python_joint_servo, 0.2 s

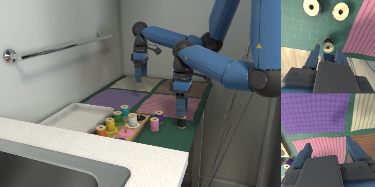R joints 1 9 98 0 -106 -1, 487 -226 112, 0 0 -100, 0 -100 0, 94. L joints -46 -16 115 0 -99 40, 260 32 67, -1 0 -100, -9 -100 0, 45. Torso joints 751. Base. Camera 180 846 437, 26 -90 -35, -96 -27 -3
right.servo_j([0.026, 0.153, 1.703, 0.000, -1.856, -0.026])
right.gripper.move(0.094)
left.servo_j([-0.794, -0.271, 2.003, 0.003, -1.736, 0.701])
left.gripper.move(0.045)
torso.move(0.751)
base.move(0.000, 0.000, 0.000)

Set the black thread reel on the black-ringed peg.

left.servo_j([-0.797, -0.277, 1.988, 0.001, -1.707, 0.712])
